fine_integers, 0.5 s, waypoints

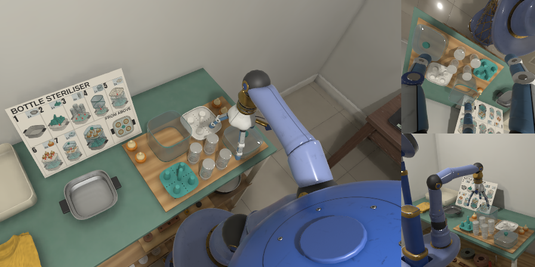R 314 -154 311, 0 0 -100, 0 100 0, 142, tips 0 -82 147, 71 41 147, -71 41 147. Base. Camera 4 348 1111, 38 -42 -82, -57 -81 14
31414,-15365,31093,-3,-31415,-1,14210,0,-8183,14668,7070,4078,14675,-7069,4081,14674,0,0,0

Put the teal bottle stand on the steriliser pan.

32363,-12723,29044,610,-31409,-5,12353,0,-6871,14677,5959,3416,14690,-5958,3418,14690,-12,-12,0
